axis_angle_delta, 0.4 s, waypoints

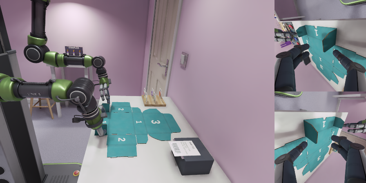R 386 -121 904, 17 73 -66, -20 68 70, 63, tips 0 -44 145, 12 37 146, -12 37 146. L 385 102 903, 19 -73 -66, 19 69 -70, 63, tips 0 43 145, 12 -37 146, -12 -37 146. Base. Camera 455 -699 1304, 12 91 -39, 99 -10 7

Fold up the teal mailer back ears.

right position: 12.6 -4.6 -0.6; rotation: -0.33 0.94 -0.02 11.9; gripper: 6.5; thumb: 0.0 0.2 0.0; index: 0.0 0.4 0.0; middle: 0.0 0.4 0.0
left position: 12.5 4.9 -0.6; rotation: 0.28 0.96 0.02 11.9; gripper: 6.5; thumb: 0.0 -0.2 0.0; index: 0.0 -0.4 0.0; middle: 0.0 -0.4 0.0
base: 0.0 0.0 0.0
